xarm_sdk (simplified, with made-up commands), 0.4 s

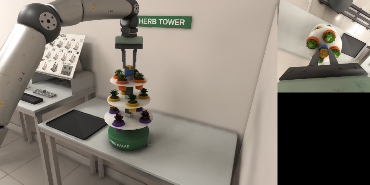R 637 -39 374, 0 0 -100, -48 87 0, 31. Base. Camera -58 -470 560, 82 45 -35, 49 -87 2
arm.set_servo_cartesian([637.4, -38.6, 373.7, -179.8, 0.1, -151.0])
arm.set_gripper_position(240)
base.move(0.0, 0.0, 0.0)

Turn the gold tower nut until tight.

arm.set_servo_cartesian([638.4, -38.7, 373.6, -180.3, 0.5, -202.3])
arm.set_gripper_position(181)
base.move(0.0, -0.2, 0.0)
